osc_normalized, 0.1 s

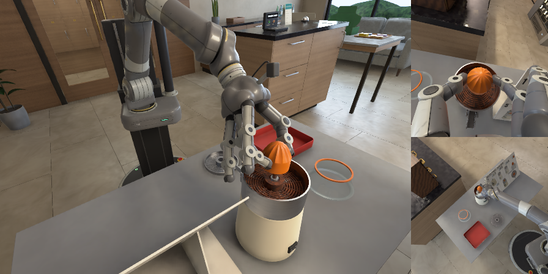R 802 280 263, 74 21 -64, 37 -92 12, 49, tips 0 -36 175, 30 110 169, 0 36 178, -30 108 169. Camera 1097 63 536, -81 20 -55, 27 96 -6

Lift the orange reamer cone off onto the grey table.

[-0.112, -0.010, 0.012, 0.000, 0.000, 0.000, 0.56, 0.000, 0.000, 0.000, 0.000, 0.000, 0.000, 0.000, 0.000, 0.000, 0.000, -0.016, 0.010]
